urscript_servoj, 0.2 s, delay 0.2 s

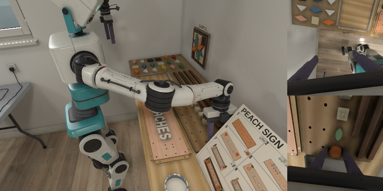R joints 80 59 -94 66 -99 80 -65, 504 -524 16, -5 -17 -98, 96 -28 0, 56. L joints 141 77 -101 122 -58 115 -128, 290 340 321, 0 0 -100, 0 -100 0, 128. Torso joints 381. Base. Camera 26 -865 635, 30 77 -56, 91 -42 -8
servoj([1.3978, 1.0282, -1.6461, 1.1471, -1.7244, 1.3987, -1.1273]) # right
rq_move(143) # right
servoj([2.4524, 1.3382, -1.7615, 2.1285, -1.0136, 2.0145, -2.2420]) # left
rq_move(0) # left
set_torso([0.381])
set_base([0.000, 0.000, 0.0000])

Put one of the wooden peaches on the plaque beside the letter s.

servoj([1.3977, 1.0274, -1.6460, 1.1459, -1.7242, 1.3993, -1.1275]) # right
rq_move(201) # right
set_base([0.000, 0.000, -0.0002])
